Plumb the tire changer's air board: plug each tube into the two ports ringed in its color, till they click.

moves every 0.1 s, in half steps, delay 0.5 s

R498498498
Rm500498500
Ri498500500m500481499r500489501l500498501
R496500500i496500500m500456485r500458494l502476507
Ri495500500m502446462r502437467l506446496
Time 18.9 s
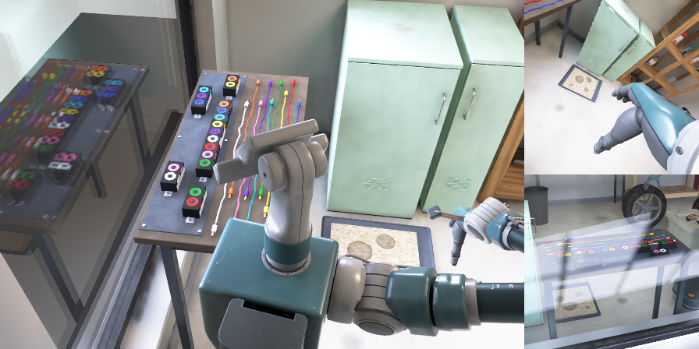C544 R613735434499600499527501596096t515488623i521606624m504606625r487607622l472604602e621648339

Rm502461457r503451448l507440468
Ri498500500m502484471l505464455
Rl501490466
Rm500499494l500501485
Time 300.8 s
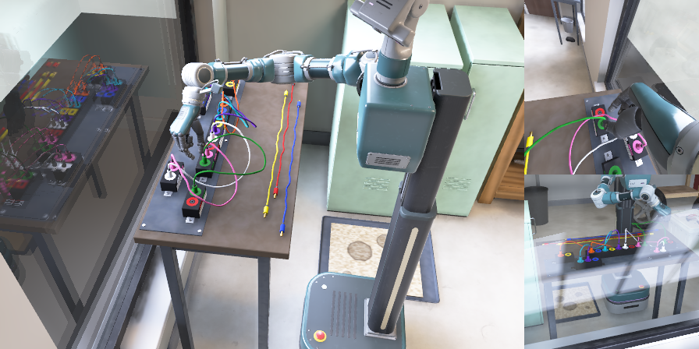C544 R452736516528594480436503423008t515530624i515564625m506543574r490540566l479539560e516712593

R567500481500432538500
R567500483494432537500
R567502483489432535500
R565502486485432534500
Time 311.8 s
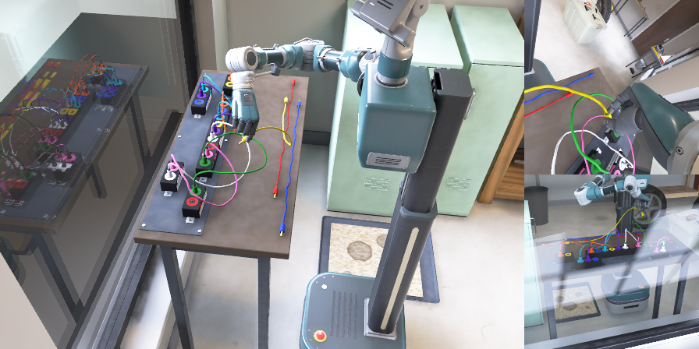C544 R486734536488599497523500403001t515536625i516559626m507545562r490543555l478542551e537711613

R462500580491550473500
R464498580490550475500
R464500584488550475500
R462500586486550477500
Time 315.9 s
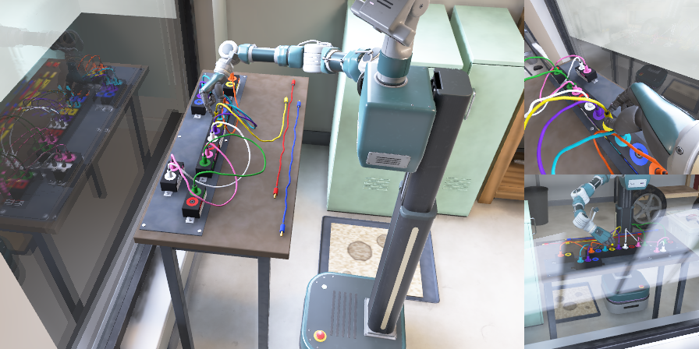C544 R457761599524576439407501464001t514537625i516560626m506545562r490543555l478542551e545716615

Rt503524490i505476490
Rt503526489i505474488
Rt504529488i506471487
Rt504530487i506470486
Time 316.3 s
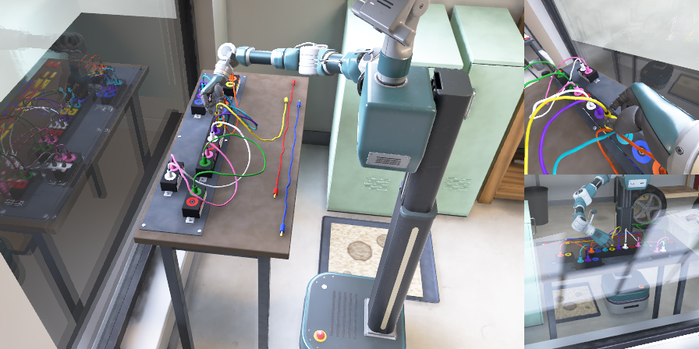C544 R457762600528569433407503464001t515537625i516559626m506545562r490543555l478542551e541716613

hold
R502502498499500506500
R502504500499500510500
R504506500
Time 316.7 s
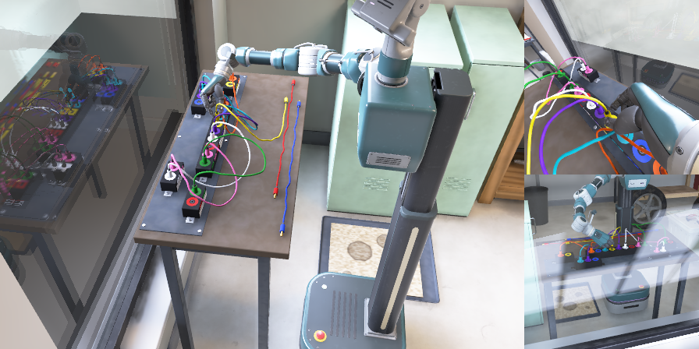C544 R457762600528569433407504464000t515537625i516559626m506545563r490543555l478542551e540716612

R504506498
R502506496
R502506496
R502506496
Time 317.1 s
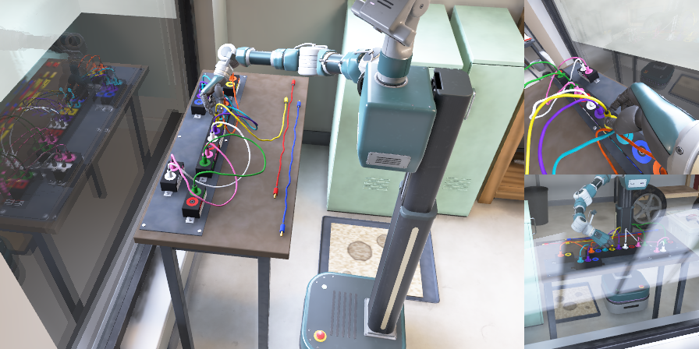C544 R457763600527569433407501464000t516537625i516559626m506545563r490543555l478542551e541717612

R502506498
R502506498
R502506498
R502508498
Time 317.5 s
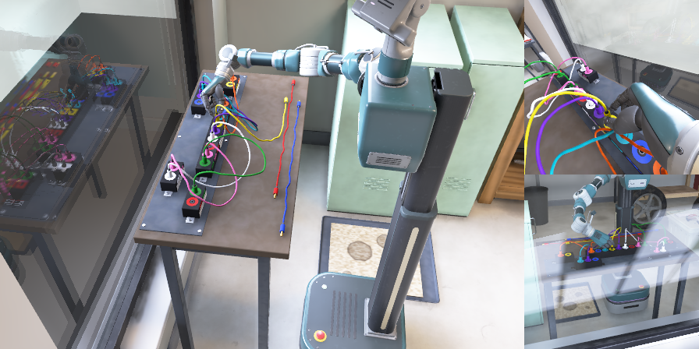C544 R457763600525570433407500464000t517537625i516559626m506545563r490543555l478542551e541718612

hold
R504508498
R504510498
R504512498
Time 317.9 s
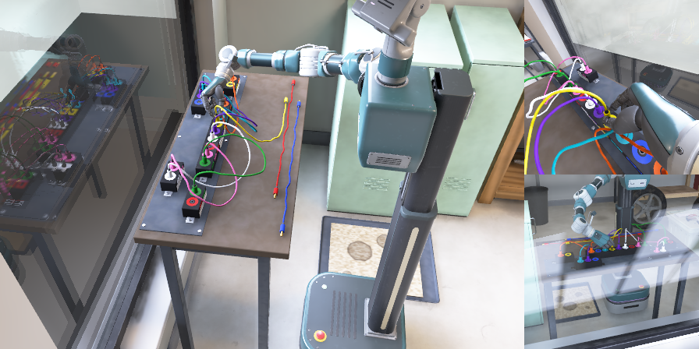C544 R457764600525570433407500464000t518537625i516559626m506545563r490543555l478542551e541718612

R504514498500500500500
R502498498
R504498498
hold
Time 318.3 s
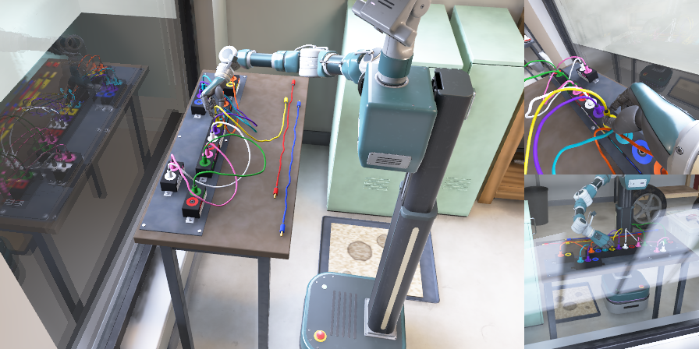C544 R457764600525570433406499465000t519537625i516559626m506545563r490543555l478542551e541718612

hold
hold
hold
R504498498
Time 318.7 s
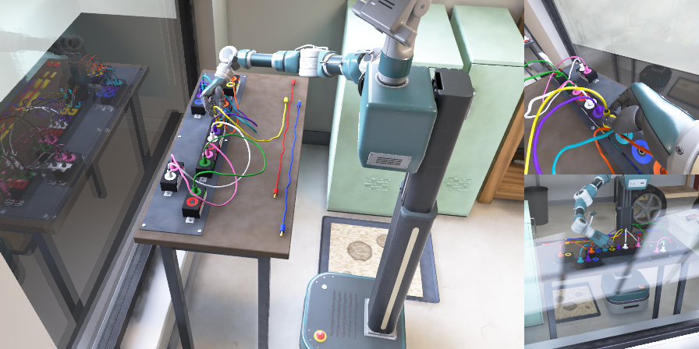C544 R457764600524570433406499465000t520537625i516559626m506545563r490543555l478542551e541718612

R504494498500500502500
R502492500498500516500
R502492502497500528500
R504496502498500522500
R504498500499500510500
hold
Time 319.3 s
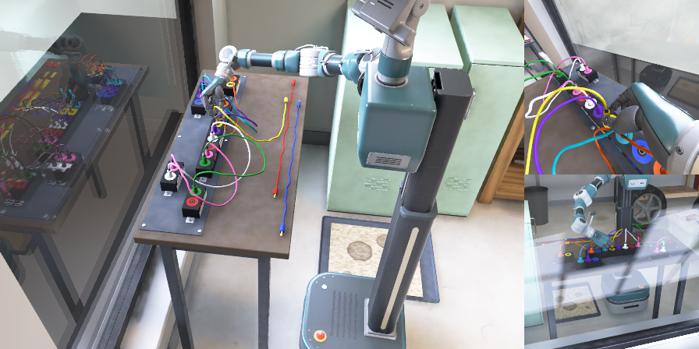C544 R457764600525570433406499465000t520537625i516559626m506545563r490543555l478542551e542718612

hold
hold
hold
R502500498500500502500
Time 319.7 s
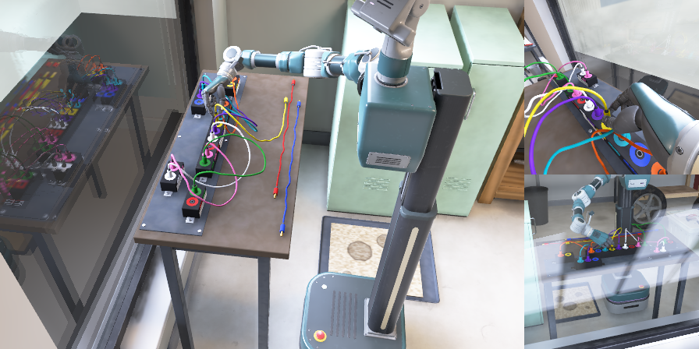C544 R457763600515572432407487465000t520537625i516559626m506545563r490543555l478542551e546720614

R504502498497500506500
R508506499495500513500
R506508499495498511500
R504506498
R499504494
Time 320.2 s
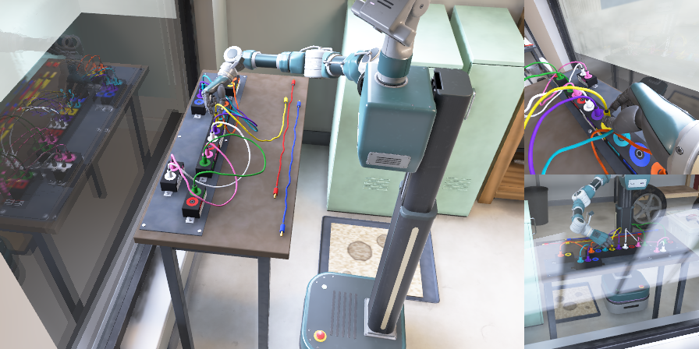C544 R457763600515572432407486465000t520537625i516559626m506545563r490543555l478542551e546720614

R499506494
hold
R502506496
R502506496
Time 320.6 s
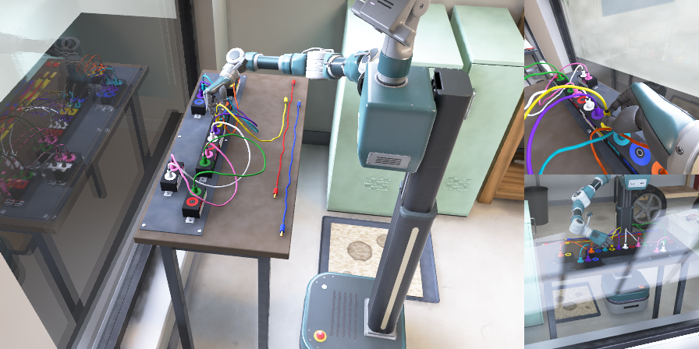C544 R458764601511571431408480465000t520537625i516559626m506545563r490543555l478542551e547721613

R502508496
R502508498
R502508498
R502508498
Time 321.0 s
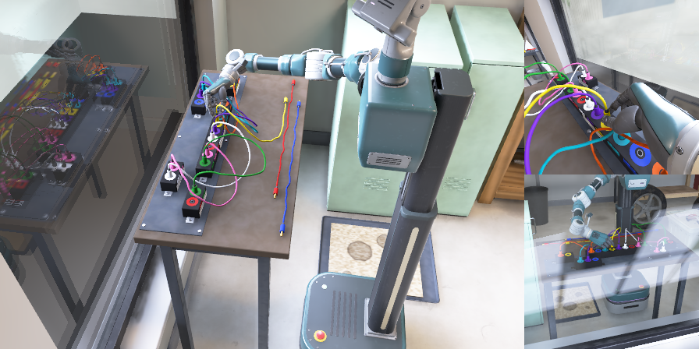C544 R457764600511571430409480465000t520537625i516559626m506545563r490543555l478542551e546722613

R502508498
R502510498
R502512498
R502498498500500500500
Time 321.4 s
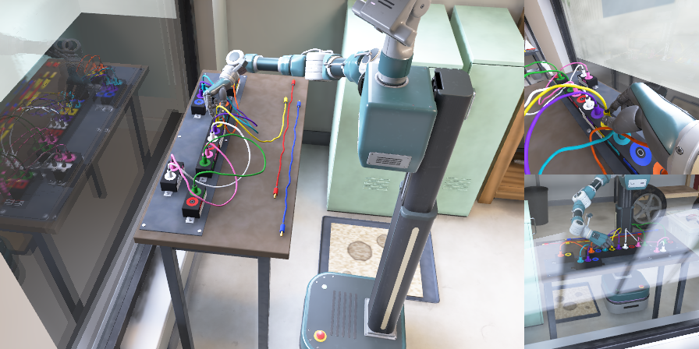C544 R457765600511571430409480465000t520537625i516559626m506545563r490543555l478542551e546722613

hold
hold
R502502496
hold
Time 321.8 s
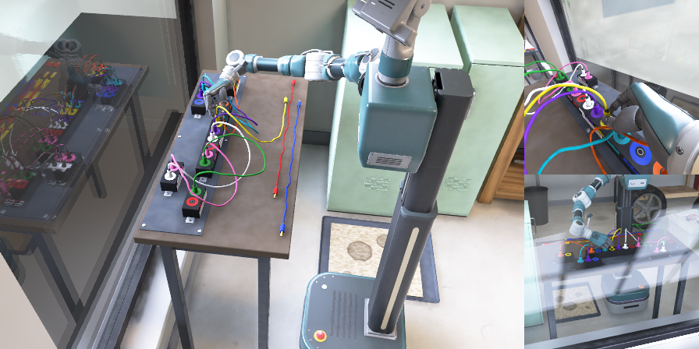C544 R457765600510571430409479465000t521538625i516559626m506545563r490543555l478542551e546722612

hold
hold
Rt498530486i506469485
R504502496t499534483i507466482
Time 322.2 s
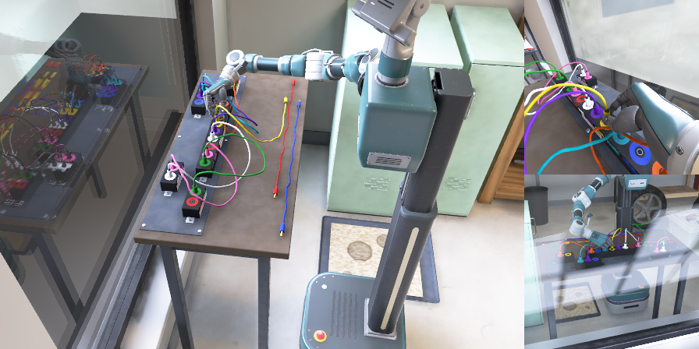C544 R457765600510571431408479465000t521538625i516559626m506545563r490543555l478542551e546722613

hold
hold
R502504496
R502506496
R504508496
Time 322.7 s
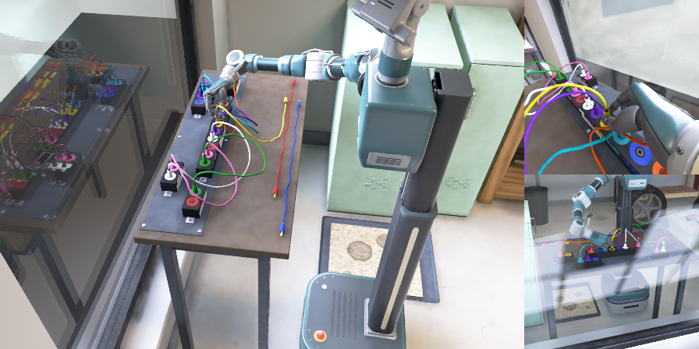C544 R457765600510571431408479465000t521538625i516559626m506545563r490543555l478542551e546722613

R504508498
R502510498
R502510496
R502512496
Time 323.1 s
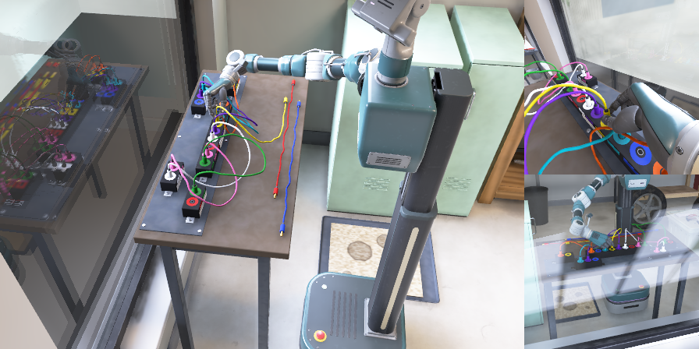C544 R457765600510571431408479465000t521538625i516559626m506545563r490543555l478542551e547722613

R504516498
R504518498
R504520498
R504518496
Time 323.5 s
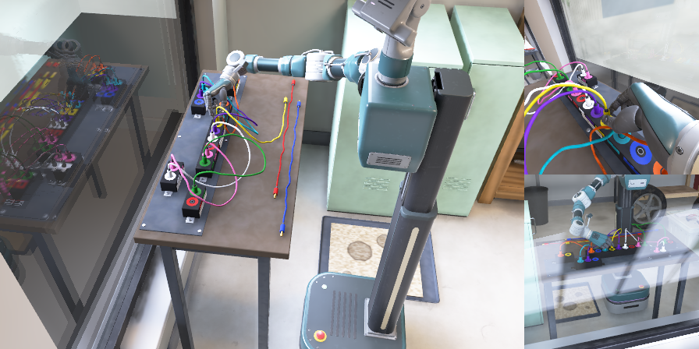C544 R457766600510571431409479465000t521538625i516559626m506545563r490543555l478542551e546723612

R504516496
hold
hold
hold
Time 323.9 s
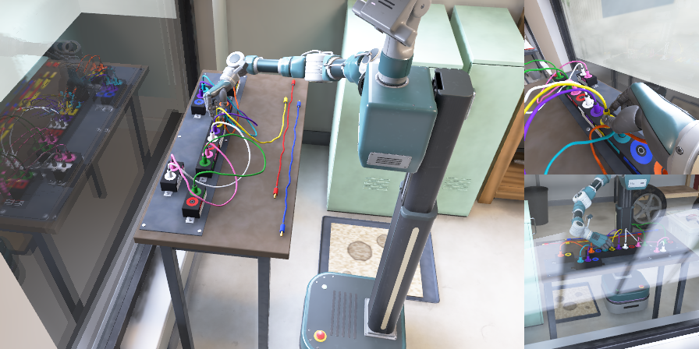C544 R457767600510571431409479466000t521538625i516559626m506545563r490543555l478542551e546723612

R504518496
R504520496t500539478i509461477
R504522496t500540477i509460476
R506526495i509459475
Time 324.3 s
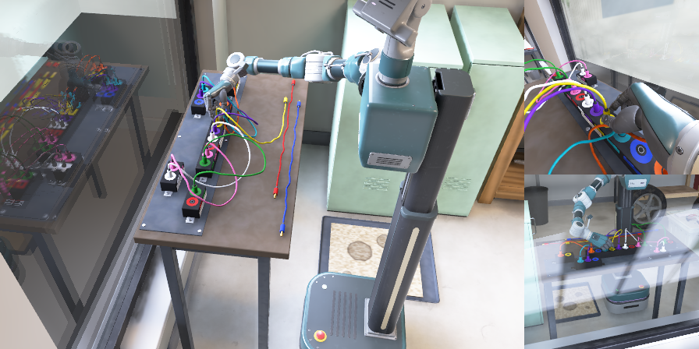C544 R457767600509571431409479466000t522538625i516559626m506545563r490543555l478542551e546723612

R506530495
R506534495
R505538493
R505540493498498496500
R505540493
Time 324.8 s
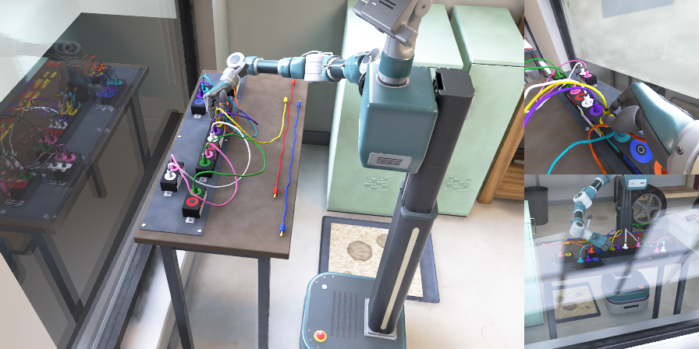C544 R457768600509572431409478466000t523539624i516559626m506545563r490543555l478542551e545723611

hold
hold
hold
R509542491
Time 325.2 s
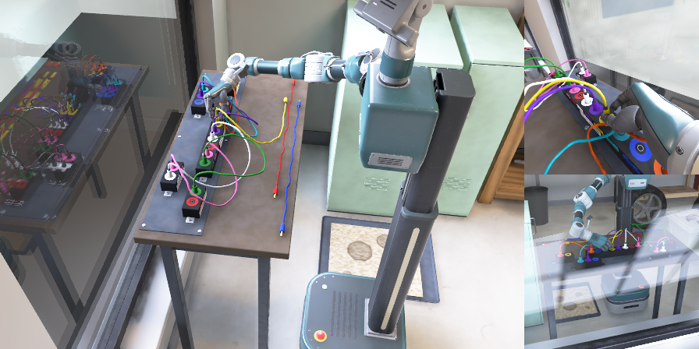C544 R457768601508572431409478466000t525541624i516559626m506545562r490543555l478542551e545724611

R511548491
R511548491
hold
hold
hold
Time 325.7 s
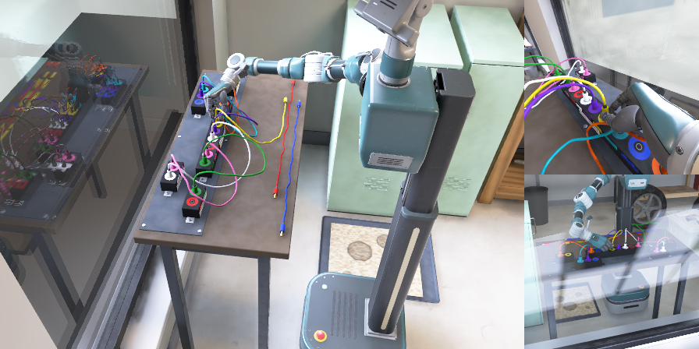C544 R457769601508573432409478465000t528542623i516558626m506545563r490543555l478542551e545723611

R505522489496498496500t493529484i507465480m500499501r500499501l500500501
R503504494500498498500t490512494i504481491m500498504r500498504
R501492490505500493500t486491501i500501498m500498508r500498507l501498504
R500480484509500489500t486484503i499508500m500499509r500498508l501497507
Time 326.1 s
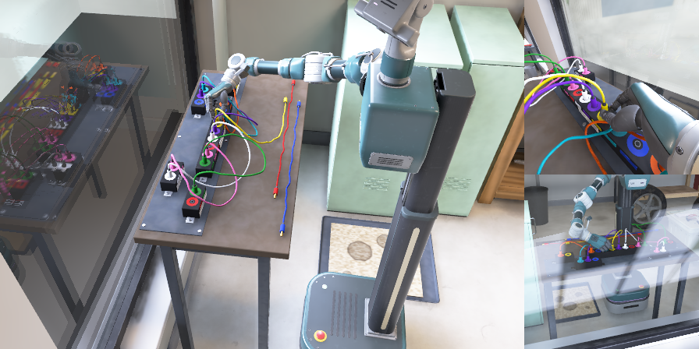C544 R457770602508573432409478466000t530545622i516557625m506546563r490543555l478542551e545724611

R502474480515500487500t489482502i496510500m500500506r500500504
R502472482519500486500t489486501i497510501m500500503r500500502
R500470484521502488500t491491500i498503500m500500502r500500502l500500502
R501470486521502488500i499499500e502466516
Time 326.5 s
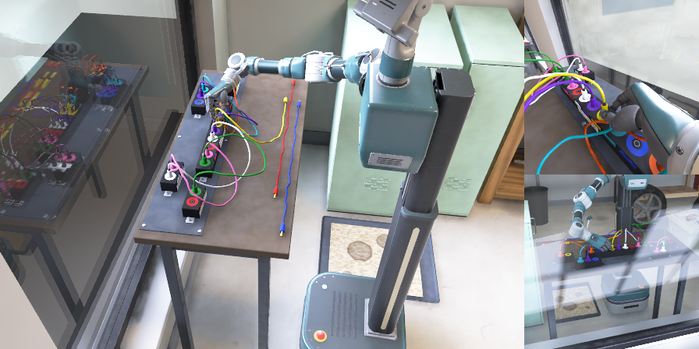C544 R457770603508575434409479465000t531545622i518557626m506545564r490542557l478542552e546723612

R501480490513502493500t502502500
R502490496506500497500t504505500
hold
hold
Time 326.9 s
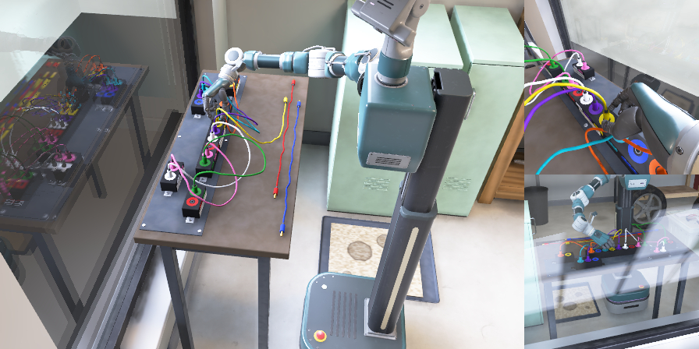C544 R457766600514581443407491464013t516527624i516566625m506543573r490541564l479539558e549720615

R501496494513500505500t501502500i500498500
R503494490523500510500t501507500i501493500
R505492489529500511500t501503499i501495499
R503496490531500511500t502518494i503483494m500500498r500500498l501501498
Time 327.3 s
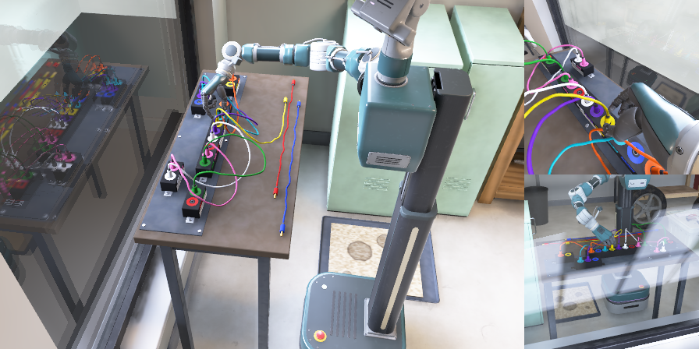C544 R457762599518585451406500465014t513526624i515566625m506543574r490540566l478539560e550715618

R501496492531500511500t500502500i500497500m500501500r500499500l501500500
R501496492531500511500i498506502m500500501r500500501
R503496492531502511500t501509497i501491497m500500499r499500500l500499500
R503496490529502511500t503529487i505472486m500500497r500500497l500500498
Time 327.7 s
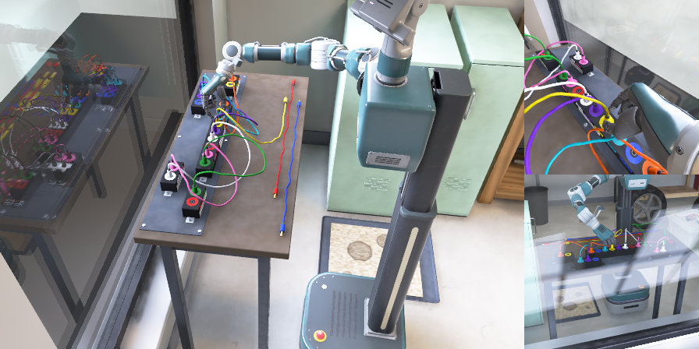C544 R457762599516589458407500464008t515530624i515564625m506543574r490540566l478539560e552714619

R503496492519500508500t506539477i509462476m500500497r500500497
Ri508464476m500500497r500500497l501501497
Rt505536479i508466478m500500497r500500497
Rt504532483i507469482m500500497l501501498
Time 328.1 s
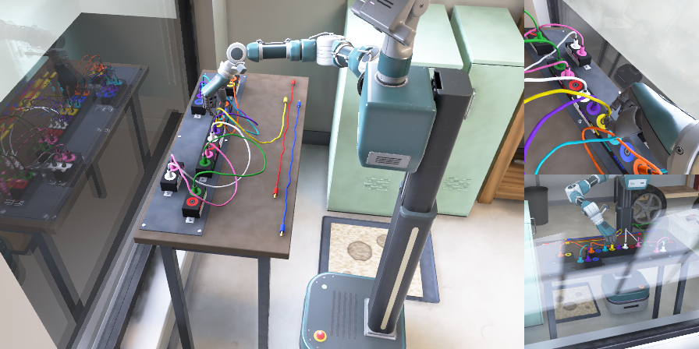C544 R457762598509597478407501464001t515535623i516558625m506544574r490540566l479539559e556711622

Rt503528487i506472486m500500497r500500497l500500498
Rt502524490i504477489m500500497l500500498
Rt502520493i504481492m500500497r500501498
R502504498t501515495i503485494l500501499
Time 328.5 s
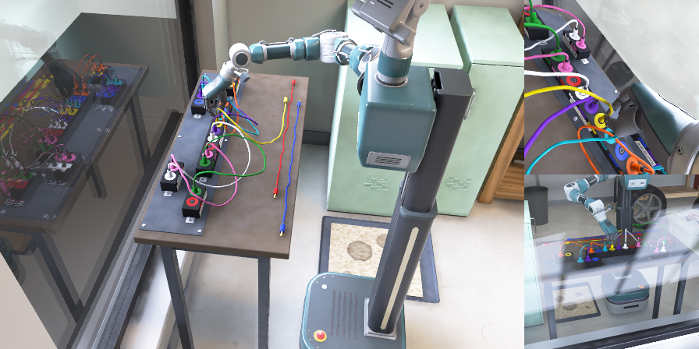C544 R457762598503600492406500465000t516539623i516555624m506544571r490540563l479539557e559709623

R502510500t501510497i502490497r500502499
R502516500t500506498i501494498m500500501r500501500
R504522500t500507498m500500502l500500501
R504526500t500509497i501492497m500500501
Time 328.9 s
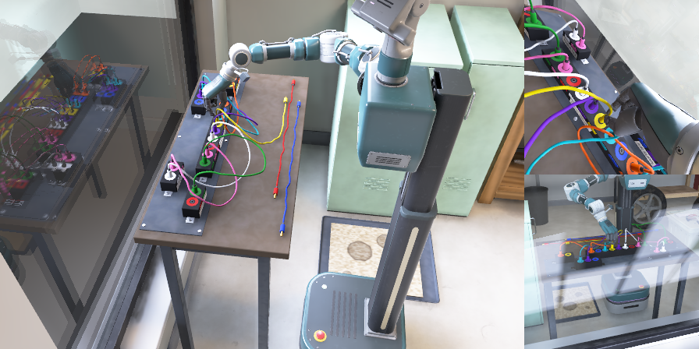C544 R457761598503600492406500465000t516538623i517555624m506544567r490540559l479540554e558709623

R506530499t500510497i501491497m500500499l501500500
R506528497t501511497i502490497r499501499l500500499
R508532497t501513496i502490496
R506536497t501514496i502488496
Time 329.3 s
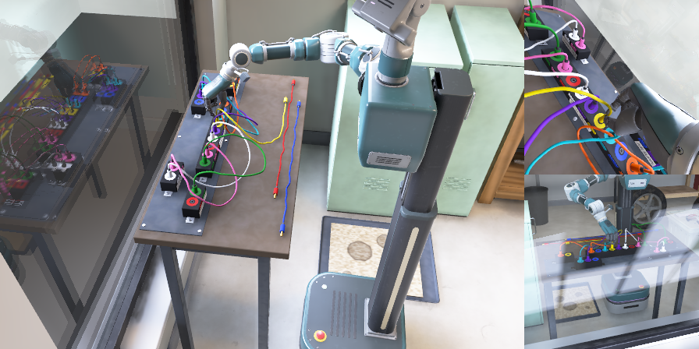C544 R457762598503600492406500465000t516537624i517555625m506544565r490542558l479541553e558710623

R508536497
R508538497t501507498i501494498
Ri501495498m500500501r500499501l501500501
Rm500500502
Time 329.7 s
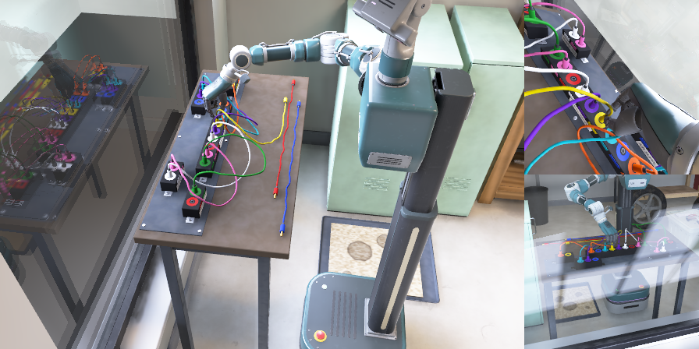C544 R457763598502600492406499465000t515537624i517554625m506544565r490542559l479541553e558710623

Rr500499502
R506532497t501506499i500494499l500500501
R504518496t501503499i500498499m500500502r500500502l500500502
R502502496t500497500i499503500r501498503l501498503
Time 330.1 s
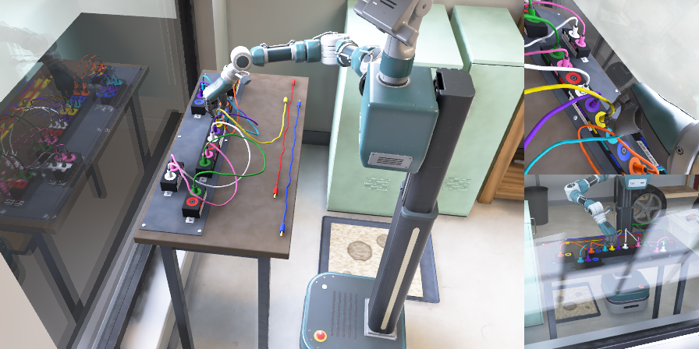C544 R457764598501600492406498465000t515537624i517555625m507544565r489542558l478541553e559711623

R500498496t500494501i499508501m500500502r501498504l501499503
Rt500493501m500500502l501499504
R504496496t500494501i499506501m500500502r500500502l500500502
R506492495i499502500m500500502l500500502
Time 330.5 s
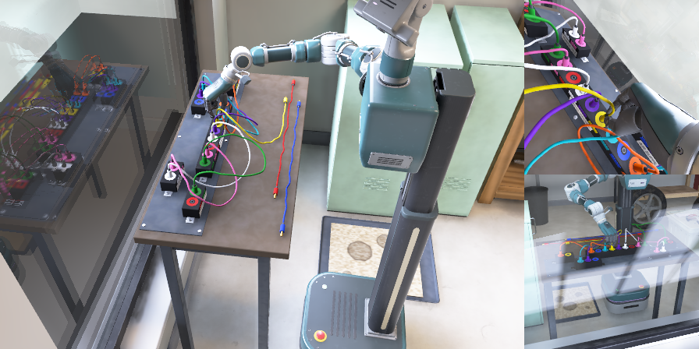C544 R457764598501600492406498465000t515537624i517555625m507544567r490541560l478540554e559711623

R504484498t500499500m500500502r499501501
R502474500t500501500m500500502r499501501
R500460502m500500502
R500448502r500500501
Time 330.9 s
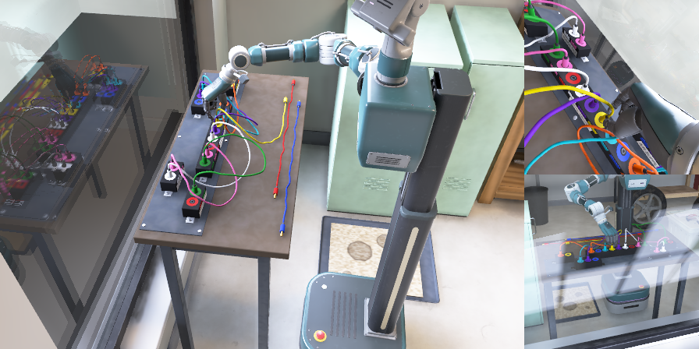C544 R457764598504600492406500465007t515531624i516562626m507544570r491539564l479539559e558711622

R500436498504502498500m500500501
R502424496510502495500e488470505
R508408499517506492500e482462506
R521404510525510490500e489458507
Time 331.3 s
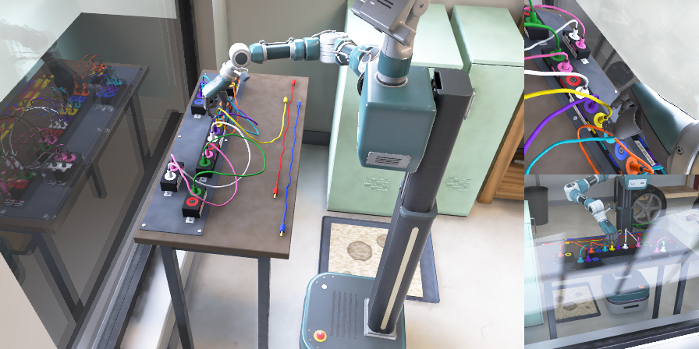C544 R457761598503600492406500465009t515530625i515564626m507544573r490540565l479539560e558710623

R547430530531512487500
R573464549533514489500
R590490562533516491500
R595496565533516493500
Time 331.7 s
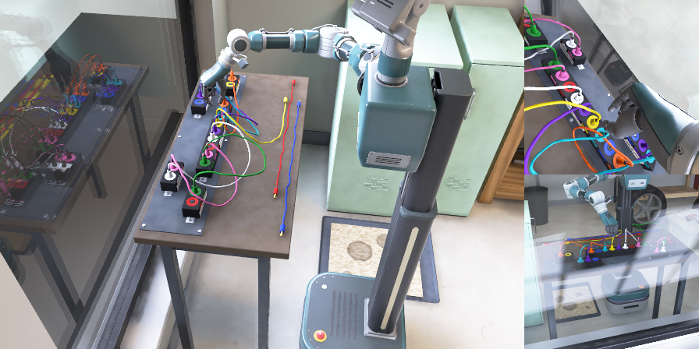C544 R457747599505600496406504466009t515530625i515564626m507544574r490540566l479539560e557705624

R593500563534516495500
R590500562534518499500
R590502562534516503500
R593502563533514505500
